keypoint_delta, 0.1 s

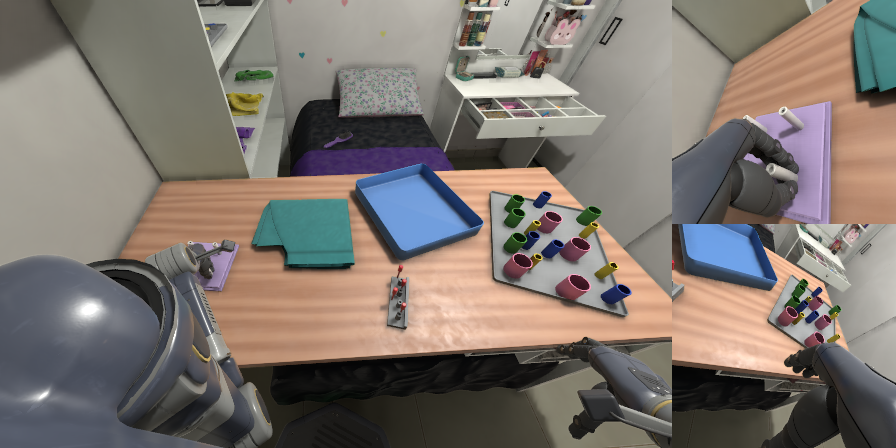R 372 480 79, 0 100 0, 41 0 91, 96, tips 15 -12 123, 21 106 124, 4 106 125, -13 107 122, -28 104 102. L -355 635 380, 0 100 0, 48 0 -88, 2, tips 15 -36 124, 24 -55 126, 6 -51 124, -10 -43 56, -22 -42 51. Base. Head 24 49. Camera 665, 0 75 66, 100 0 0

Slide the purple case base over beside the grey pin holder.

R500500500500500500500500500 L512502479499499503502499494t504492498i497510496m500504498r500501500l500500500 B500500500
